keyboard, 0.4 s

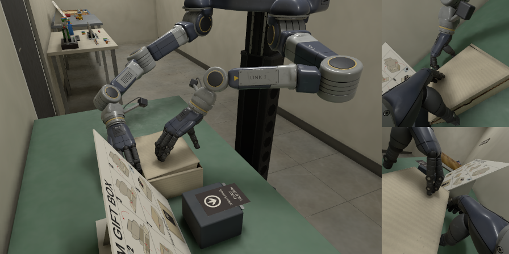R -176 496 667, 20 96 -18, 33 -24 -91, 70, tips 15 4 124, 20 89 125, 4 90 125, -12 91 122, -28 93 108. L -45 451 692, 0 100 0, 93 0 37, 96, tips 15 12 123, 21 -106 124, 4 -109 125, -13 -106 121, -28 -105 102. Base. Camera 1328, -1 48 88, 100 2 0

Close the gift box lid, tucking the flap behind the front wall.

R> a1 z2 thumb 0 -1 0 index 0 1 0 middle 0 1 0 L> r7 middle 0 1 0
